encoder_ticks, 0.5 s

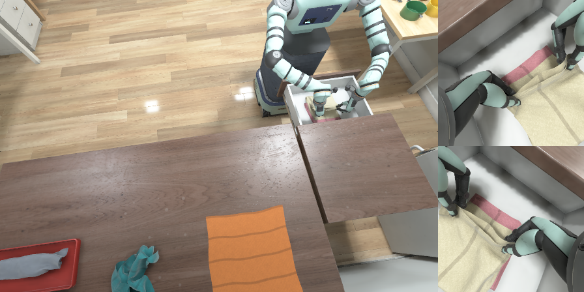R joints 88 39 -76 75 104 -76 84, 593 -51 707, -50 25 -83, 86 0 -52, 0, tips 11 32 106, 21 39 105, 4 42 106. L joints 69 31 -41 76 90 -104 86, 593 72 707, -50 -26 -83, -86 0 52, 0, tips 13 -33 106, 17 -45 106, 3 -42 107. Torso joints 120. Base. Camera 1172 -670 1756, -39 2 -92, 14 99 -4
3054,2495,1181,2898,3235,1178,3002,0,11,32,106,21,39,105,4,42,106,2834,2403,1584,2916,3077,870,3025,0,13,-33,106,17,-45,106,3,-42,107,120,0,0,2048

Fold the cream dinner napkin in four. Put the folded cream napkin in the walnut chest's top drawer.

3054,2495,1181,2898,3235,1178,3002,28,13,20,104,18,60,105,3,59,105,2834,2403,1584,2916,3077,869,3025,28,12,-19,105,18,-59,106,4,-59,105,120,0,0,2048
